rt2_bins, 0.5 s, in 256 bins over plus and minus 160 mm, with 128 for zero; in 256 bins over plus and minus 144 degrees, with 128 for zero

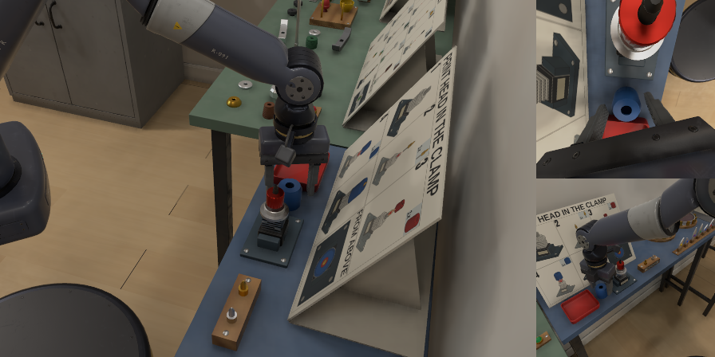R 566 -243 36, 0 0 -100, -94 34 0, 62. Camera 231 -827 638, 34 68 -65, 91 -42 3

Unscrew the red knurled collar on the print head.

0 107 106 197 128 128 128 112
